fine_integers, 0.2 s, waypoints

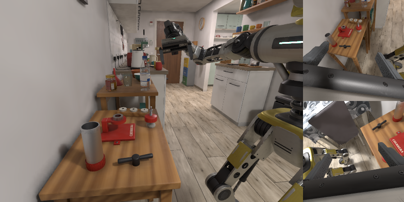R 354 -256 1073, 13 78 -62, 94 -29 -17, 110. L 349 227 1117, 29 -85 -45, -91 -10 -40, 110. Base. Camera 591 335 1100, -20 -92 -33, -98 21 0
35433,-25620,107279,-19628,-13205,-7871,11000,34883,22709,111716,15633,-17902,13560,11000,0,0,0

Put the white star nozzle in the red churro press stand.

35463,-25620,107286,-19631,-13204,-7875,11000,34883,22723,111725,15633,-17899,13555,11000,478,-2,260
